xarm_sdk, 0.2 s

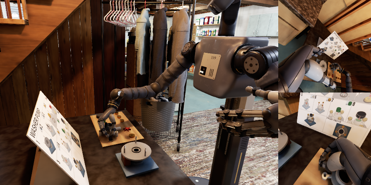R 583 -85 816, -17 52 -84, 95 32 0, 7, tips 15 31 124, 15 62 125, 6 43 74, -10 40 66, -21 39 59. L 353 407 1144, 22 -97 -11, -88 -25 41, 96, tips 15 12 123, 21 -106 124, 4 -106 125, -13 -107 122, -28 -104 102. Base. Camera 696 717 1281, -29 -91 -29, -95 30 3
right.set_servo_cartesian([582.6, -85.4, 815.5, -179.9, -33.0, 108.3])
right.set_gripper_position(59)
right.move_thumb(15.0, 30.8, 124.4)
right.move_index(15.3, 61.5, 125.5)
right.move_middle(6.3, 43.4, 73.9)
right.move_ring(-9.6, 40.3, 65.8)
right.move_little(-21.2, 39.2, 58.8)
left.set_servo_cartesian([352.6, 407.3, 1143.7, 105.3, -64.6, -0.9])
left.set_gripper_position(850)
left.move_thumb(15.1, 12.0, 123.1)
left.move_index(21.1, -105.7, 124.2)
left.move_middle(4.0, -106.2, 125.3)
left.move_ring(-12.6, -106.9, 121.5)
left.move_little(-28.1, -104.4, 102.2)
base.move(0.0, 0.0, 0.0)

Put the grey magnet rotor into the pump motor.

right.set_servo_cartesian([582.7, -85.3, 816.3, -179.9, -33.0, 108.4])
right.set_gripper_position(0)
right.move_thumb(16.1, 44.4, 119.6)
right.move_index(17.4, 47.9, 120.7)
right.move_middle(6.3, 43.3, 71.4)
right.move_ring(-9.6, 40.3, 63.4)
right.move_little(-20.7, 39.2, 56.4)
left.set_servo_cartesian([352.4, 407.2, 1143.4, 105.3, -64.6, -0.9])
left.move_thumb(15.0, 12.0, 123.1)
base.move(-0.2, 0.0, 0.0)
